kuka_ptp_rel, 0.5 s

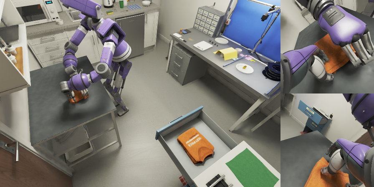R joints 77 -2 -85 70 78 -39 -31, 404 249 47, 0 20 -98, -2 98 20, 48, tips 15 15 124, 21 79 125, 4 79 125, -12 79 121. L joints 77 46 -67 70 97 -70 -75, 513 249 46, 0 15 -99, -2 99 15, 48, tips 15 -16 124, 21 -79 125, 4 -78 125, -13 -79 121. Torso joints 469. Base. Camera 535 1196 973, -41 -52 -75, -79 61 0

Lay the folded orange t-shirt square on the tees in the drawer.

R: PTP_REL {A1 1.10, A2 4.35, A3 -0.08, A4 8.73, A5 -7.78, A6 0.10, A7 13.45}
R: GRIP(50.0)
L: PTP_REL {A1 2.63, A2 0.97, A3 -1.13, A4 1.11, A5 1.61, A6 -0.93, A7 2.50}
L: GRIP(49.3)
